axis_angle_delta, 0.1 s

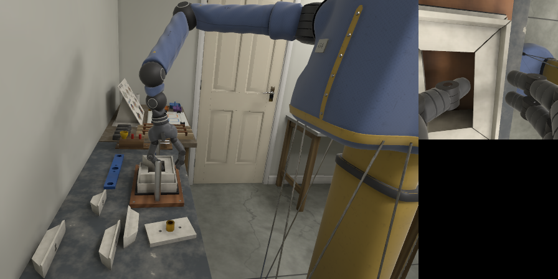R 588 -266 90, -21 0 -98, -98 1 21, 46, tips 0 -35 176, 15 34 178, -15 34 179. Camera 671 725 551, -22 -92 -33, -97 20 9

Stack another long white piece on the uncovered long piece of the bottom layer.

position: 0.0 0.0 1.0; gripper: 4.7; thumb: 0.0 0.0 0.0; index: 0.0 0.0 0.0; middle: 0.0 0.0 0.0
